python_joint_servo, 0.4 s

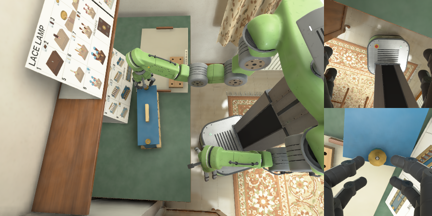R joints 23 11 52 57 106 164 82, 548 -384 168, 0 -1 -100, 100 2 0, 37, tips 18 -27 146, 18 26 146, -18 26 147, -18 -26 147. L joints -16 -55 93 81 104 165 -150, 374 120 178, 1 0 -100, 0 -100 0, 126, tips 18 74 147, 18 -74 147, -18 -74 147, -18 74 147. Torso joints 753. Base. Camera 514 168 1213, -2 -34 -94, -96 27 -8
right.servo_j([0.394, 0.184, 0.907, 0.995, 1.845, 2.864, 1.432])
right.gripper.move(0.037)
right.move_thumb(0.018, -0.027, 0.146)
right.move_index(0.018, 0.026, 0.146)
right.move_middle(-0.018, 0.026, 0.147)
right.move_ring(-0.018, -0.026, 0.147)
left.servo_j([-0.277, -0.956, 1.630, 1.418, 1.820, 2.884, -2.614])
left.gripper.move(0.126)
left.move_thumb(0.018, 0.074, 0.147)
left.move_index(0.018, -0.074, 0.147)
left.move_middle(-0.018, -0.074, 0.147)
left.move_ring(-0.018, 0.074, 0.147)
torso.move(0.753)
base.move(0.000, 0.000, 0.000)

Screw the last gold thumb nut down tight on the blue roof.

right.servo_j([0.529, 0.220, 1.171, 0.695, 1.815, 2.900, 1.391])
right.gripper.move(0.083)
right.move_thumb(0.018, -0.052, 0.146)
right.move_index(0.018, 0.052, 0.147)
right.move_middle(-0.018, 0.052, 0.147)
right.move_ring(-0.018, -0.052, 0.147)
